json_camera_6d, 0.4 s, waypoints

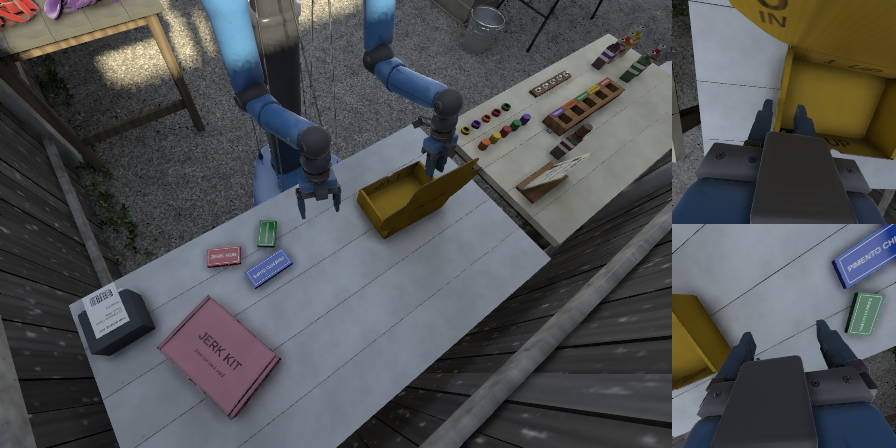R -47 -42 882, 1 66 75, -96 22 -18, 88. L 314 -172 982, 8 66 75, -85 43 -29, 32. Base. Camera 893, 8 -43 -90
{"right": {"position": [-0.047, -0.042, 0.882], "rotation": [0.278, 0.717, -0.639, -0.960, 0.216, -0.176], "gripper": 0.088}, "left": {"position": [0.314, -0.172, 0.982], "rotation": [0.514, 0.617, -0.596, -0.854, 0.433, -0.288], "gripper": 0.032}, "base": [0.000, 0.000, 0.000]}

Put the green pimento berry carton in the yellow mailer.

{"right": {"position": [-0.198, -0.011, 0.863], "rotation": [0.047, 0.759, -0.650, -0.997, -0.009, -0.082], "gripper": 0.088}, "left": {"position": [0.314, -0.172, 0.983], "rotation": [0.514, 0.617, -0.596, -0.854, 0.434, -0.288], "gripper": 0.032}, "base": [0.000, 0.000, 0.000]}
